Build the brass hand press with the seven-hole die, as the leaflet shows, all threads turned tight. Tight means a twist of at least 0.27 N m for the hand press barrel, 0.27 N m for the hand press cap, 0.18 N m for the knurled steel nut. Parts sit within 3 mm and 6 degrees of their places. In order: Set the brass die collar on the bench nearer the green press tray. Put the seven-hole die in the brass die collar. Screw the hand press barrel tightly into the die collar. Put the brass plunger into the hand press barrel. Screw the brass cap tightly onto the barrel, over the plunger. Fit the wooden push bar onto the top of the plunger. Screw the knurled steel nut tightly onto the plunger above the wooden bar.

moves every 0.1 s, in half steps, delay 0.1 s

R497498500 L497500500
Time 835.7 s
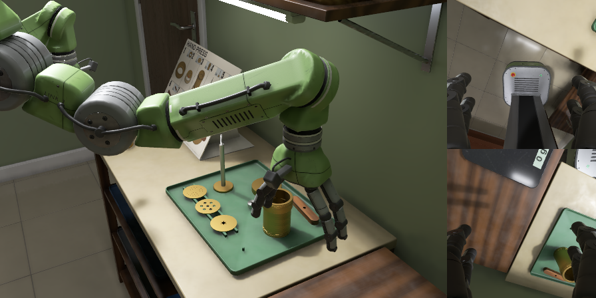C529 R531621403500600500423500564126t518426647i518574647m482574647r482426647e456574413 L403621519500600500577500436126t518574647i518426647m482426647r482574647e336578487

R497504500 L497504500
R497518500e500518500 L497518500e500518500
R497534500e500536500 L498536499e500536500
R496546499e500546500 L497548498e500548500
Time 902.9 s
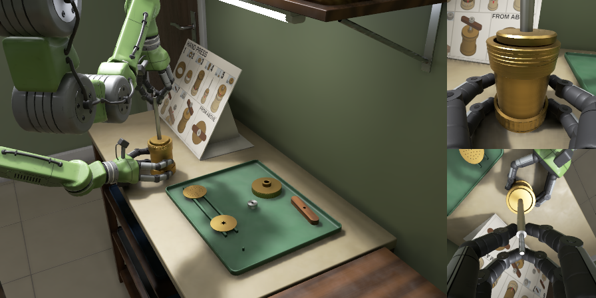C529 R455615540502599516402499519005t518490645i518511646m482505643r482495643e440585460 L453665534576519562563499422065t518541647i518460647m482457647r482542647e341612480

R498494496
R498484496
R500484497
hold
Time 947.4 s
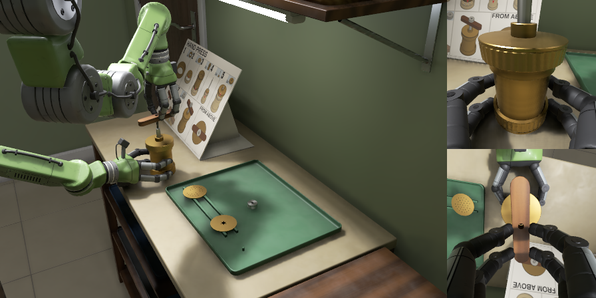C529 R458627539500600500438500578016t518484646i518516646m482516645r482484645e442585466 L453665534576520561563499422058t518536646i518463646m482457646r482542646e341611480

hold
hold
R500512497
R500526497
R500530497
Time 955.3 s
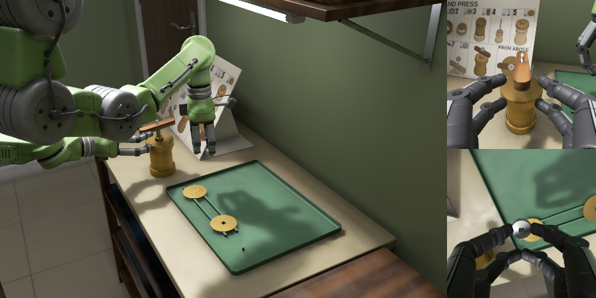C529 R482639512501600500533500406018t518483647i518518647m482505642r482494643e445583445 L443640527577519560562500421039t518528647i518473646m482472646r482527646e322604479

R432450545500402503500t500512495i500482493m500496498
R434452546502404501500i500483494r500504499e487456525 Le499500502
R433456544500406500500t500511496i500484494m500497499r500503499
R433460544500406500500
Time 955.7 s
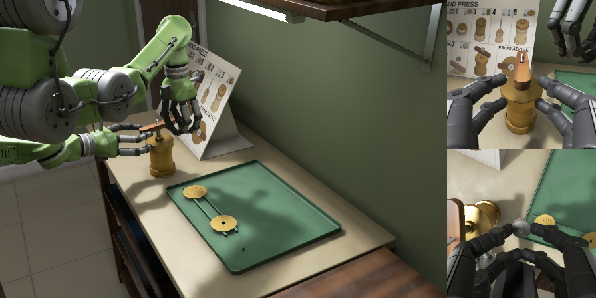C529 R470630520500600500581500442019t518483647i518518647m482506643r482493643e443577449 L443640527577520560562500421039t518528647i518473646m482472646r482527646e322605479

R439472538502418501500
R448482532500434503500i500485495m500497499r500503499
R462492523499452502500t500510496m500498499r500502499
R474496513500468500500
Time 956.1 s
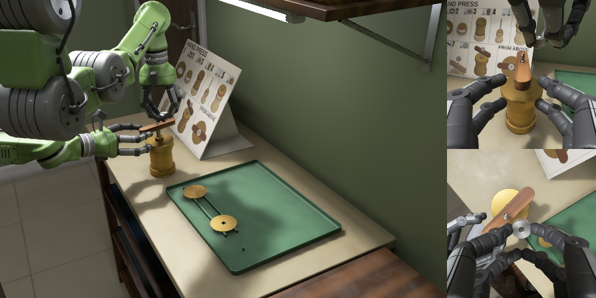C529 R456624529500600500600500502019t518483647i518518647m482506643r482493643e439570455 L443640527577519560562500421039t518528647i518473646m482472646r482527646e322605479

R487500505502484501500i500486495
Rt500509497m500499499r500502499
L500498497
hold
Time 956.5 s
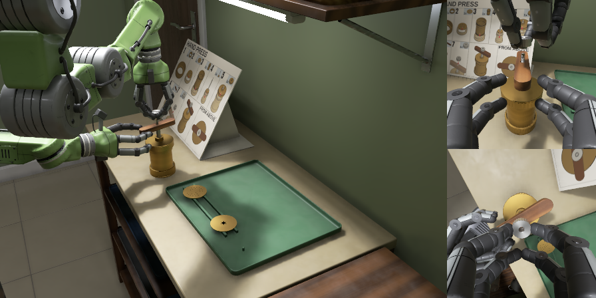C529 R454624531500600500599500513019t518483647i518518647m482507643r482493643e439570456 L443640527577520560562500421039t518528647i518473646m482472646r482527646e322605479

hold
hold
R498510496
R496520495501500498500
R497522493
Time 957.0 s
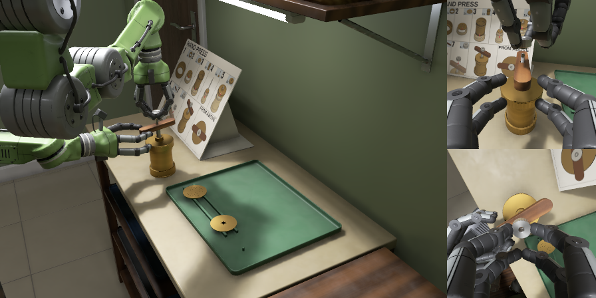C529 R454625531500600500599500512019t518483647i518518647m482507643r482493643e439571455 L443640527577520560562500421039t518528647i518473646m482472646r482527646e322605479

R501516496
R500514497
R498512499
R500508497
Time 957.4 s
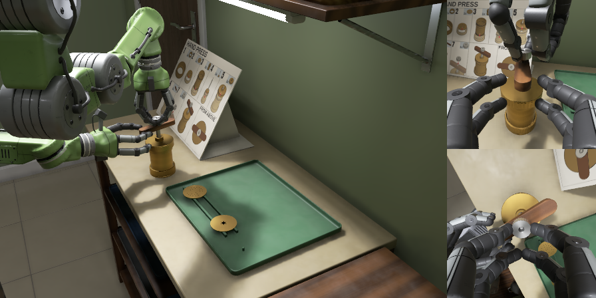C529 R454629530500600500599500512019t518483647i518518647m482507643r482493643e439572455 L443640527577520560562500421039t518528647i518473646m482472646r482527646e322605479

hold
Rt500510496i500485495m500497499
hold
R498506496497502500500 Lt500497500i500502500m500502500r500498500
R497506498497516500500t500511496i500484494m500496498r500504498 Lt500492500i500508500m500508500r500492500
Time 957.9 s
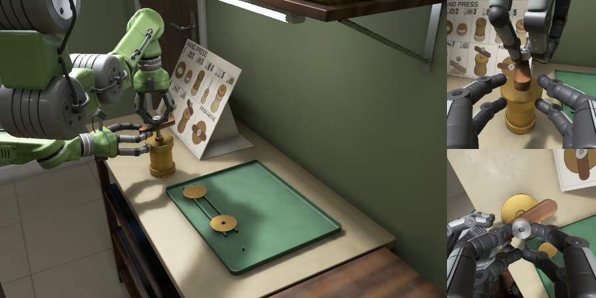C529 R454629531500600501599500513019t518483646i518518647m482507643r482493643e439573455 L443640527577519560562500421039t518528647i518473646m482472646r482527646e322605479

R494506498500534500500t500512496i500482494m500495498r500505498 Lt500488500i500511500m500511500r500488500
R491504499500556500500 Lt500489500i500511500m500511500r500489500
R487506501499576502500i500482493m500495498r500505498 Lt500497499i500505499m500505499r500495499
R485506504499594502500 Lt500490496i500515494m500514495r500486494
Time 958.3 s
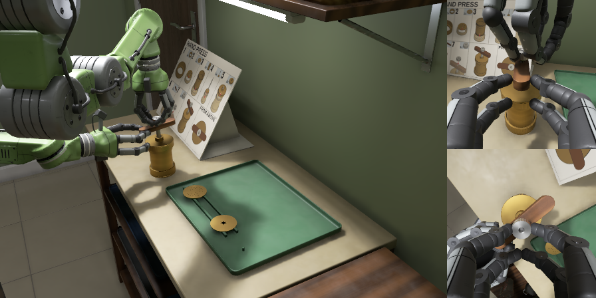C529 R453629531500600501599500490018t518483647i518518647m482506643r482494643e438574455 L443640527577519560562500421020t518517647i518481647m482481646r482518647e322605479

R485506507497606500500t500511496i500483494m500496498r500504498 Lt500482491i500526487m500524488r500476488
R486506510497614500500 Lt500478490i500530485m500527486r500473486
R489506512500614500500i500484495m500497499r500503499 Lm500518490r500482490
R491506513500614500500 Lt500478490i500531485m500518491r500482491
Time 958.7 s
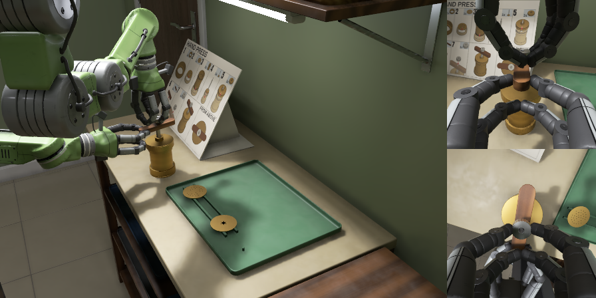C529 R450629533500600500560500420018t518483647i518518646m482506643r482494643e438578458 L443640527577519560562500421016t518516646i518484645m482494641r482505641e322605479

R495506514499614502500
R499506516499614502500i500485495
R503506517499614502500
R507506515500614500500t501510497m500497499r500502499
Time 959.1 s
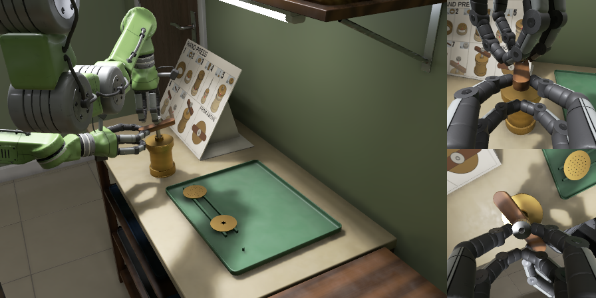C529 R449629536501600500483500401019t518484646i518518647m482506643r482493643e438581462 L443640527577520560562500421016t518515646i518484646m482494642r482504642e322605479

R509506511502614501500
R513506509502614501500 Lt500480490i500530485m500517490r500484490
R514506508500614503500t500509497i499485495m500498499
R517506504499614502500t500508497i499486496m500499500r500501500
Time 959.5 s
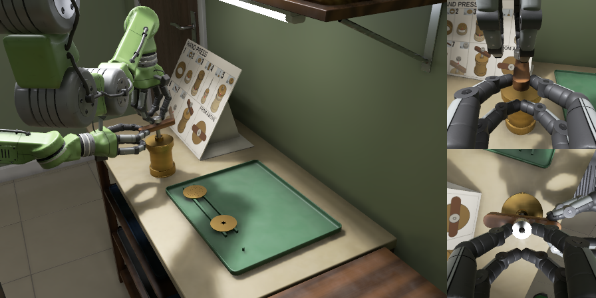C529 R451629539501600501417501445019t519484647i518518647m482506643r482493643e439583465 L443640527577519560562500421016t518515646i518484646m482494642r482504642e322605479

R519504501500614500500i499487496m500500499
R519506497500614500500t500507497i499488496m500501500r500499500
R517506493502614501500 Lt500479490i500531484m500518490r500482490
R517504490500614500500t500508497i500486495m500498499r500501499
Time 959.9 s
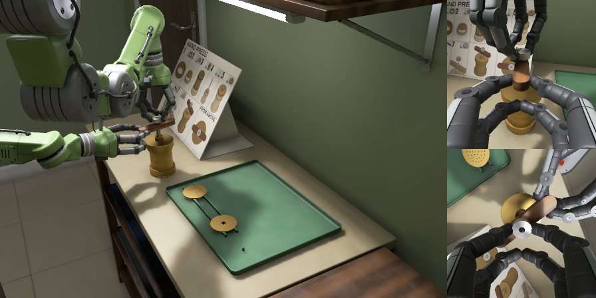C529 R455629540500600500403500522019t518483646i518518647m482507643r482492643e441586466 L443640527577520560562500421016t518515646i518484646m482494642r482504642e322605479

R515504486500614500500t500512496i500481493m500494498r500506497
R513504485500614500500t500516494i500477490m500489495r500511495
R511504481500614500500i500476490r500511495
R507504480500614500500i500477491
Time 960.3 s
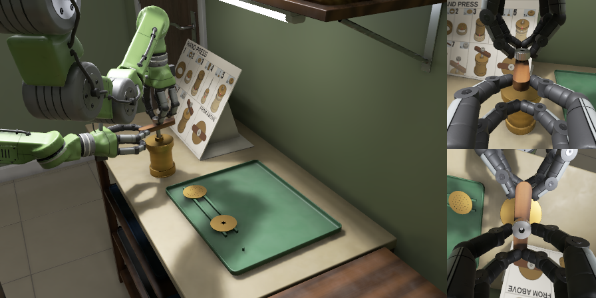C529 R457629538500600500441500581018t518483646i518518646m482506642r482493643e442589466 L443640527577520560562500421016t518515646i518484646m482494642r482504642e322605478

R502504480501614498500t500515494i500478491m500492496r500508496
R498504479500614500500t500514495i500479492m500493497r500507497e495508482 Le498500499
R495504479500612500500i500480493e497502481
R494504481500598500500i500481493m500494497r500506497e496504485
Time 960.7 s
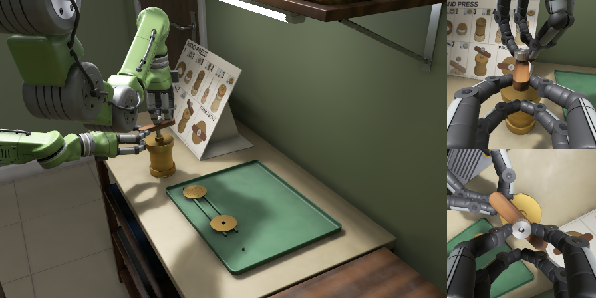C529 R458629534500600501527500596018t518483646i518518646m482506642r482494643e441591462 L443640527577520560562500421016t518515646i518484646m482494642r482504642e322605478

R493504485498576499500t500513495e495508489 Li500530485r500483491
R496504492498544499500t500512495i500482493m500495498r500505498
R499504494500518500500t500512496i500483494m500496498r500504498
hold
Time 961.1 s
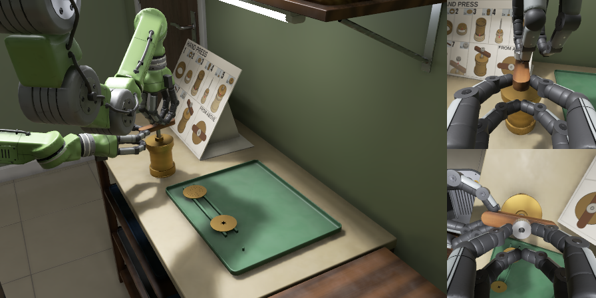C529 R457629532500600500566500575018t518483646i518518646m482506643r482494643e441592461 L443640527577519560562500421016t518515646i518484646m482494642r482505642e322605478

hold
hold
Rt500511496m500497499
R500506497498500499500t500506498i500492497m500498499r500502499
Rt500501500i500499500m500499500r500500501
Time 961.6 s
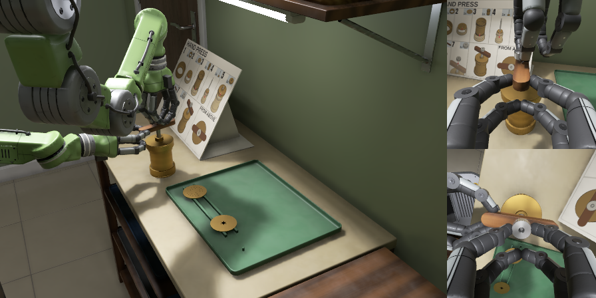C529 R457629532500600501567500574019t518483647i518518646m482506643r482493643e441593461 L443640527577520560562500421016t518515646i518484646m482494642r482505642e322605478

Rt500499500i500501500m500501500r500499500 Lt501480491m500517491
Rt500498500i500501500m500502500r500498500
R501498498500494500500t500498500i500502500m500503500
R502490501500484500500t500497500i500502500m500503500r500497500
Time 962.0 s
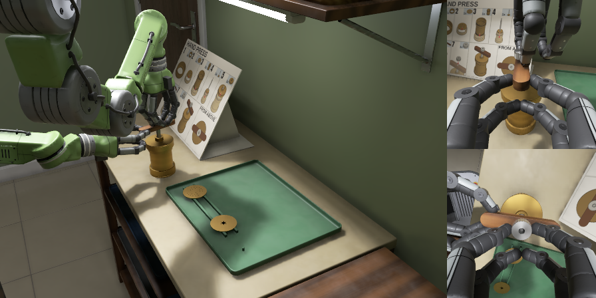C529 R457630532500600500566500575023t518481647i518520647m482508643r482491643e441593461 L443640527577520560562500421016t519515646i518484646m482494642r482504642e322605479

R503488502500464500500t500495500i500506500m500510502r500490502e500480503 Le498500499
R504492505500440500500t500496500i500503500m500512503r500488503e504478505 Li500529486m500516491r500484491
R503494509500418500500m500511503r500489503e503478507 Le502500501
R502496514501402498500m500507502
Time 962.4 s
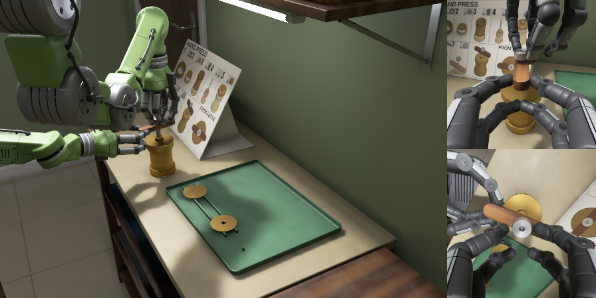C529 R458628534500600500531500595032t518476647i518524647m482519646r482481646e441589462 L443640527577519560562500421016t519515646i518484646m482494642r482504642e322604479

R501496516501394498500m500504501r500496501
R499498516500390500500
R495498514500390500500m500502500
R491498513500390500500
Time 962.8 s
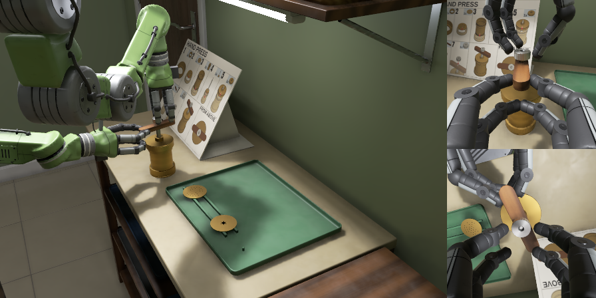C529 R458628537500600500455500590032t518476647i518524647m482523646r482477647e441585464 L443640527577519560562500421016t519515646i518484646m482494642r482504642e322605479

R488498511500392500500
R485498507500390500500
R485500504500390500500
R484498501500392500500
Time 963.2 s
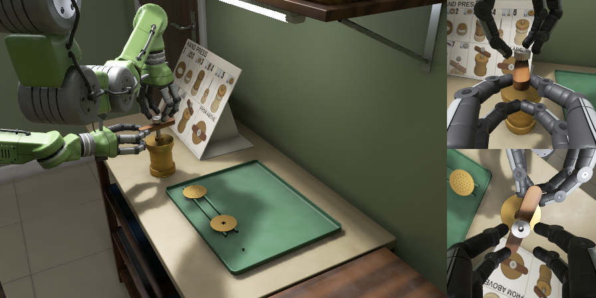C529 R455628539500600500408500540032t518476647i518524647m482523646r482477647e441582465 L443640527577520560562500421016t519515646i518484646m482494642r482504642e322605479

R484498499500392500500e492480494 Le500502500
R483498496500390500500e492482490
R483500493500390500500e492484490 Le500500500
R485498490502390501500
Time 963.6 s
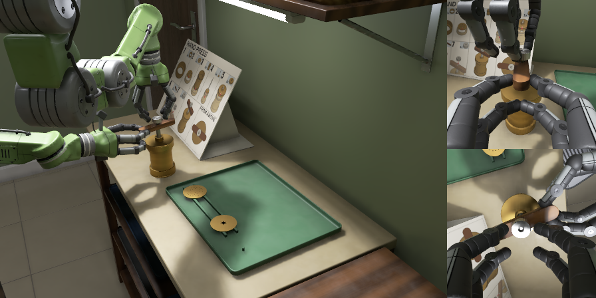C529 R451628539501600500411500454032t518476647i518524647m482524646r482477647e439577464 L443640527577519560562500421016t519515646i518484646m482494642r482504642e322604479

R488500486500392500500
R490498486500392500500
R493500483500390500500
R494500481500390500500 Lt499481491i501528486m500516492r500485492
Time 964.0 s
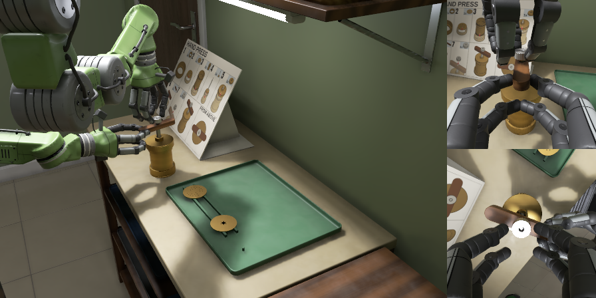C529 R449628537500600500470500405032t518476647i518524647m482524646r482477647e438575461 L443640527577520560562500421016t519515646i518484646m482494642r482504642e322605479

R499498480500390500500 Li501528486
R501498481500390500500 Li501529486
R505498482500390500500 Lt500480491i501529486m500516491
R509500484500392500500 Li501529486
